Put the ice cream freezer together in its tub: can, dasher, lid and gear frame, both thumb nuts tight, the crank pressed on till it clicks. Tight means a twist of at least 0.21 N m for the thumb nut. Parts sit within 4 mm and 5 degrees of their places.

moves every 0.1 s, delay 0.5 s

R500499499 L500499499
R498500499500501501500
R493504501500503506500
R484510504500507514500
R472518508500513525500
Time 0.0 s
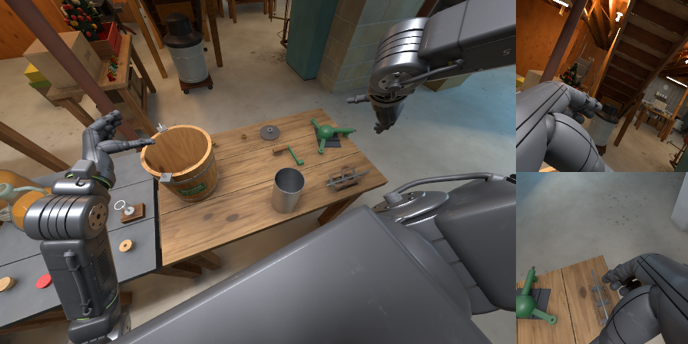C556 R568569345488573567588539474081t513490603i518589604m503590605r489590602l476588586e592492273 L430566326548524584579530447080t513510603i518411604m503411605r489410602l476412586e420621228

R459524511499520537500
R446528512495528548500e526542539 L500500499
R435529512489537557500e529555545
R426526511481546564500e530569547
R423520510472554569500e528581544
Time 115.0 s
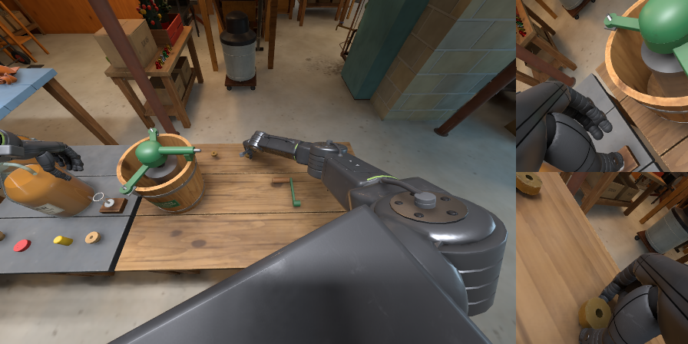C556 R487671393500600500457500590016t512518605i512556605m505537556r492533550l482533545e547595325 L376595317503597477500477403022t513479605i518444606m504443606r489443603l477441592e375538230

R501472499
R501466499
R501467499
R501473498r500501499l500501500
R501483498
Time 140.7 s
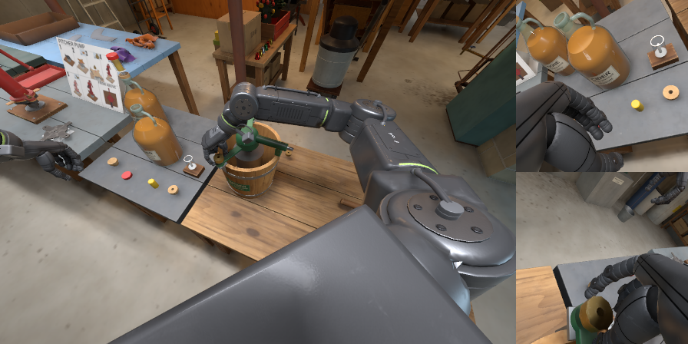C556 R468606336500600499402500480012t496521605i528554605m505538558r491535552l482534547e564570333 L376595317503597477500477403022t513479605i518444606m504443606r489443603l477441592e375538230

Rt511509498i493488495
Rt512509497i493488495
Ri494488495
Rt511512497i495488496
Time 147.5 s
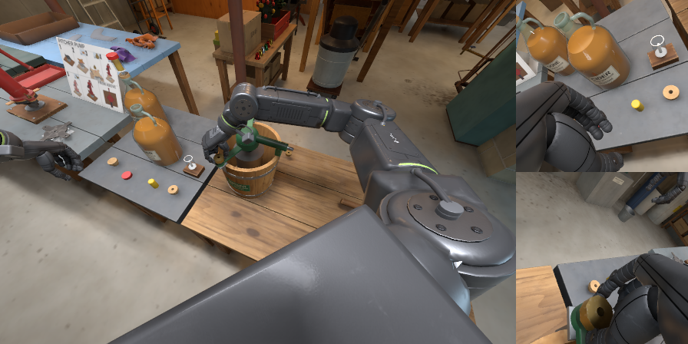C556 R468607336500600499402500480014t508520604i516555605m505538558r491535552l482534547e564571333 L376595317503597477500477403022t513479605i518444606m504443606r489443603l477441592e375538230

Rt489501500i510499500
Rt486505500i513495500
Rt488506500i511494500
Rt496508500i504492499
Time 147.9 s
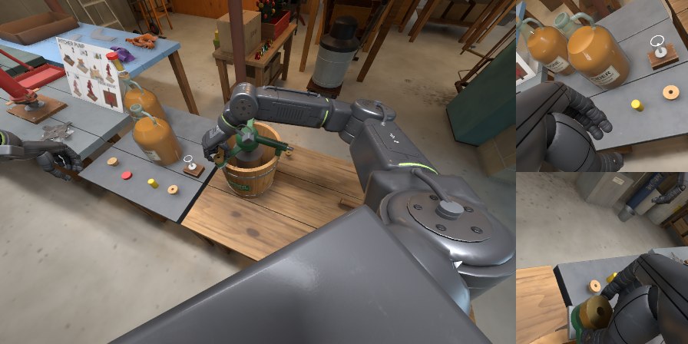C556 R468606336500600499402500480020t512516605i513559605m505538558r491535552l482534547e564570333 L376595317503597477500477403022t513479605i518444606m504443606r489443603l477441592e375538230

Rt505512500i497489498
Rt510514499i493486496
Rt512509500i493488497
hold
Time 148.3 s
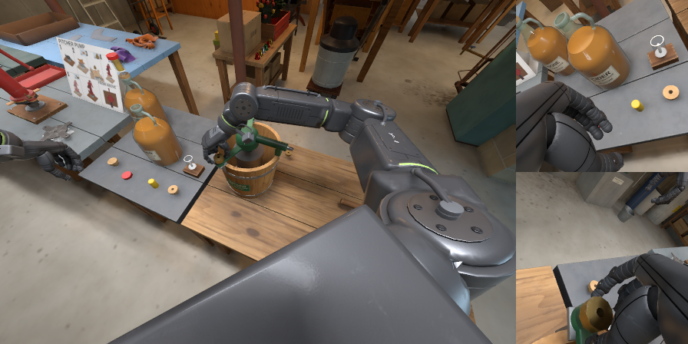C556 R468606336500600499402500480018t499517605i525557605m505538558r491535552l482534547e564570333 L376595317503597477500477403022t513479605i518444606m504443606r489443603l477441592e375538230

Rt511507499i493489496
Rt511508498i493488495
Rt511508498i492488495
Rt512509497i493488495
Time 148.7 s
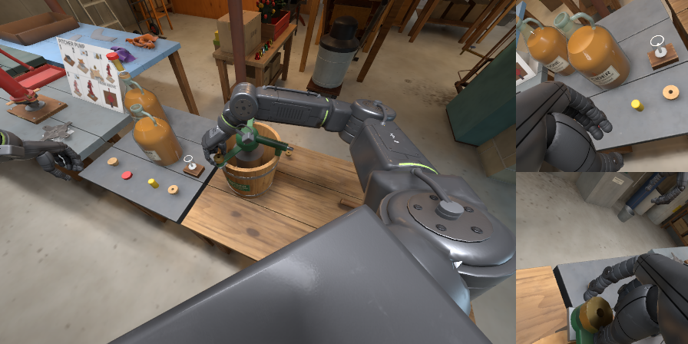C556 R468606336500600499402500480007t499525605i527552605m505538558r491535552l482534547e564571333 L376595317503597477500477403022t513479605i518444606m504443606r489443603l477441592e375538230

Ri494488495
Rt511512497i495488496
Rt510512497
Rt505498500i497501500
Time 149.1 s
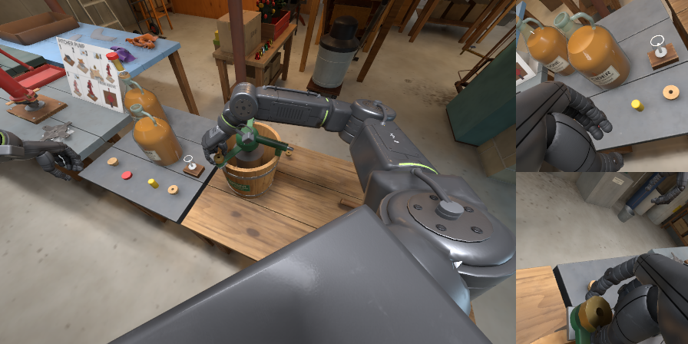C556 R468607336500600499402500480011t503522605i523553606m505538558r491535552l482534547e564571333 L376595317503597477500477403022t513479605i518444606m504443606r489443603l477441592e375538230

Rt504495500i499504500
Rt503494500i500505500
Rt499496500i503503500
Rt492499500i508500500
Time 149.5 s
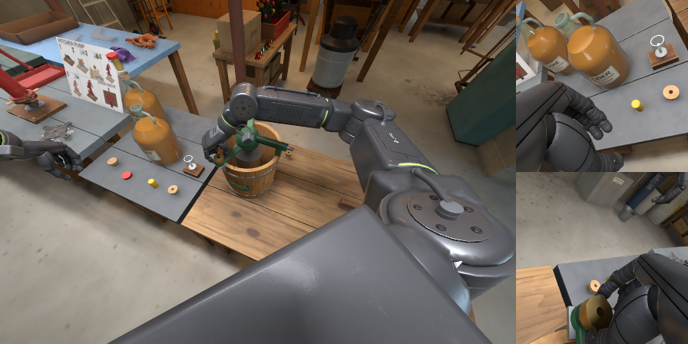C556 R468607336500600499402500480014t508520604i515555605m505538558r491535552l482534547e564571333 L377595317503597477500477403022t513479605i518444606m504443606r489443603l477441592e375538229

Rt486504500i512496500
Rt486507500i512494500
R501500499t493508500i507493499
Rt502510500i500491498
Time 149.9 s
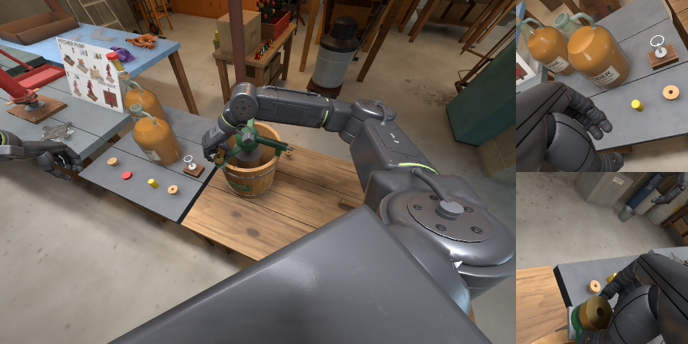C556 R468606336500600499402500480022t512515604i513560606m505538558r491535552l482534547e564570334 L376595317503597477500477403022t513479605i518444606m504443606r489443603l477441592e375538230

Rt509513500i494487497
Rt509513499i492486496
Rt511508500i493489497
Rt511508499i493489496
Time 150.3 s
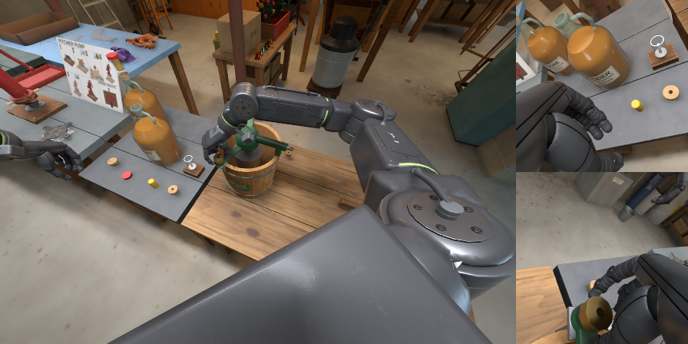C556 R468606336500600499402500480016t497518605i527556606m505538558r491535552l482534547e564570333 L376595317503597477500477403022t513479605i518444606m504443606r489443603l477441592e375538230

Rt511508499i493489496
Rt511509498i493489495
Rt511510497i493489495
Rt511511497i493489495
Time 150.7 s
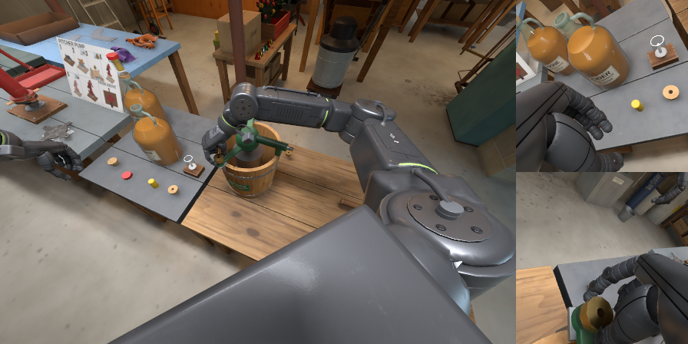C556 R468607336500600499402500480008t499524605i526551605m505538558r491535552l482534547e564571333 L376595317503597477500477403022t513479605i518444606m504443606r489443603l477441592e375538230

Rt511512497i494488496
hold
Rt508513497
Rt502497500i498502500
